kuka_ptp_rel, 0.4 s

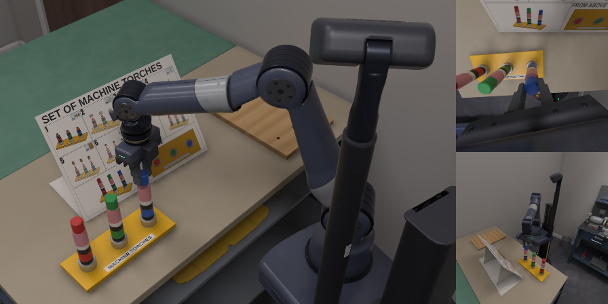R joints -44 31 73 0 75 18, 411 336 185, 1 0 -100, 44 -90 0, 27. Torso joints 520. Base. Camera -514 693 1147, 62 -40 -67, -54 -84 0

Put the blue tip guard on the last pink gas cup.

PTP_REL {A1 0.05, A2 0.46, A3 0.98, A4 0.00, A5 -1.44, A6 -0.05}
GRIP(0.8)
